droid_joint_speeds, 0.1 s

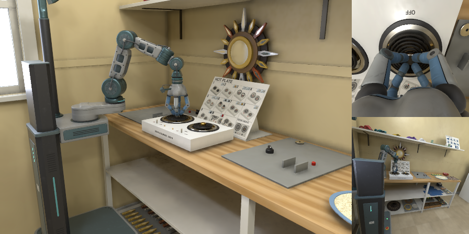R joints 16 27 12 111 0 57 -90, 474 -282 102, 0 0 -100, 68 73 0, 17, tips 0 -18 154, 18 0 154, 0 17 154, -17 0 154. Torso joints 588. Base. Camera -468 -1648 505, 54 80 -25, 82 -57 -2

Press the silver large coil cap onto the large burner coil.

[0.00, 0.00, 0.00, 0.00, 0.00, 0.00, 0.00, 0.99, 0.000, 0.000, 0.000, 0.000, 0.000, 0.000, 0.000, 0.000, 0.000, 0.000, 0.000, 0.000, 0.000, 0.000, 0.000, 0.00]
